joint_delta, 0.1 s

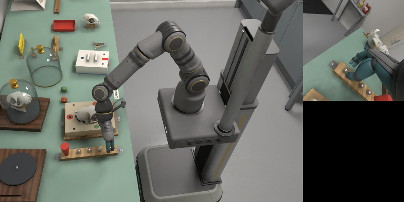R joints -6 23 8 109 46 49 -109, 424 191 53, 0 0 -100, 0 100 0, 25, tips 13 21 104, 20 59 105, 5 59 105. Torso joints 497. Base. Camera 455 855 1079, -17 -64 -75, -98 17 8

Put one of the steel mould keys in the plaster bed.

R507527507506516475469503t500498500i501501500m500501501 B500500500
